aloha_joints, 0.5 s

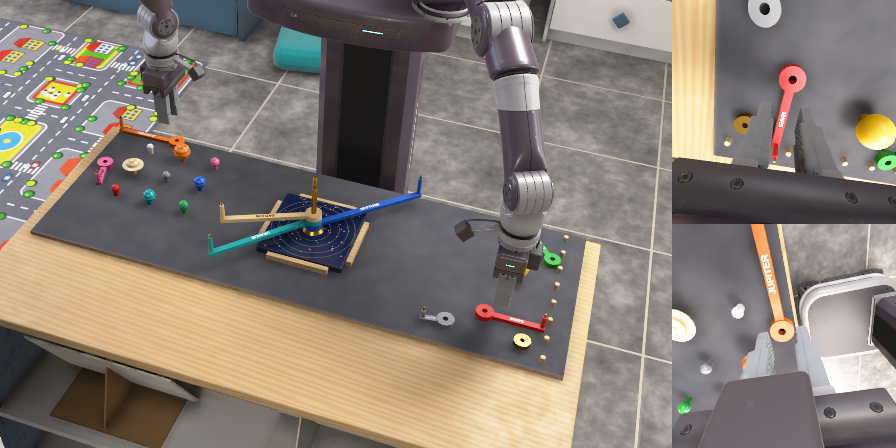R joints 34 32 46 107 0 -5 56, 273 -331 83, -1 0 -100, -100 1 1, 25. L joints 27 74 14 44 0 48 65, 540 437 82, 0 0 -100, -100 -4 0, 25. Torso joints 744. Base. Camera 1633 442 1156, -72 -20 -67, -31 95 5
[0.478, 1.292, 0.242, 0.768, 0.001, 0.835, 1.128, 0.26, 0.596, 0.558, 0.810, 1.866, 0.000, -0.086, 0.983, 0.26, 0.744, 0.000, 0.000, 0.000]

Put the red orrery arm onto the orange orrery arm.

[0.478, 1.292, 0.242, 0.768, 0.002, 0.835, 1.127, 0.26, 0.643, 0.745, 0.816, 1.695, 0.012, -0.111, 0.920, 0.26, 0.744, 0.000, 0.000, 0.000]
